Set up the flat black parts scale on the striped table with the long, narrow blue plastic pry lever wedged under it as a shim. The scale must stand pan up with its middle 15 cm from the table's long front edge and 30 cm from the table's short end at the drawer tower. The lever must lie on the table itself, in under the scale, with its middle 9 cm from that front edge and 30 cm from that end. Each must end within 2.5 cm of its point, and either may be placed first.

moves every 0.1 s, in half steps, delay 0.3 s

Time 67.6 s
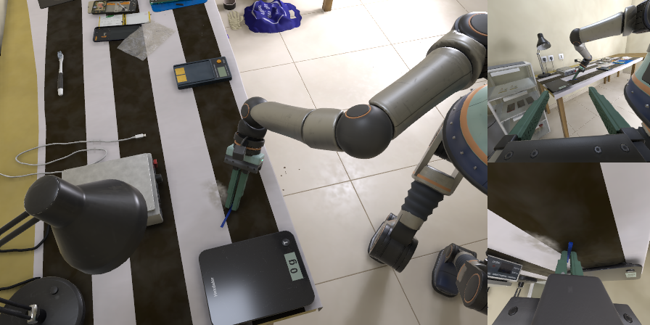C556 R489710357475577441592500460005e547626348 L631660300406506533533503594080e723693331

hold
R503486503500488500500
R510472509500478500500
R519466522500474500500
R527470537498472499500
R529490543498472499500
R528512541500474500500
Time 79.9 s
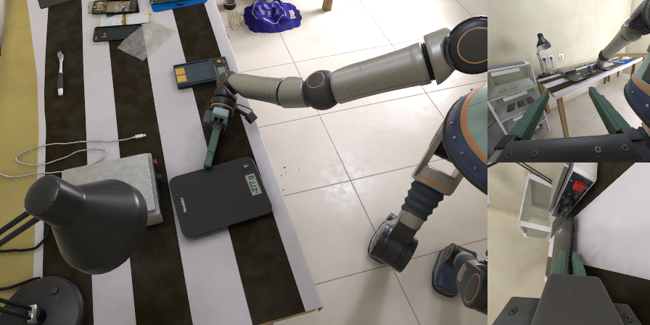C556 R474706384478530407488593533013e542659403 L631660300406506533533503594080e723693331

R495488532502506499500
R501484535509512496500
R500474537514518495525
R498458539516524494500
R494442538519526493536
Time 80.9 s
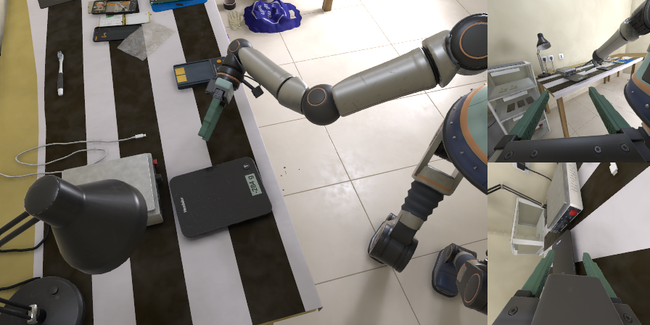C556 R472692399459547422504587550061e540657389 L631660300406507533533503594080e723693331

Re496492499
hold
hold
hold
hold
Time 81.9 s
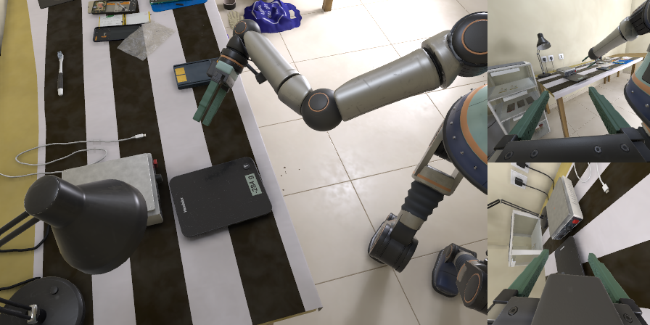C556 R471683401453553429512583555080e539653383 L631660300406506533533503594080e723692331

hold
hold
hold
hold
hold
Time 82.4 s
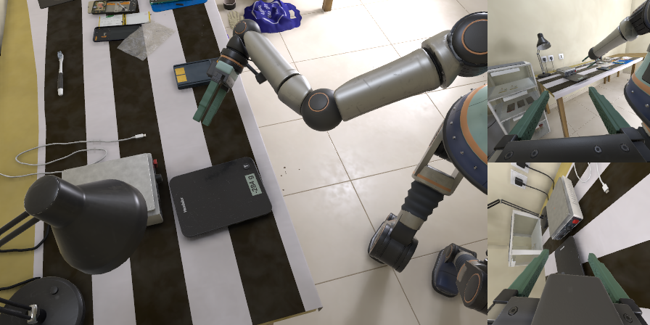C556 R471683401453553429512583555080e539653383 L631660300406506533533503594080e723692331

done
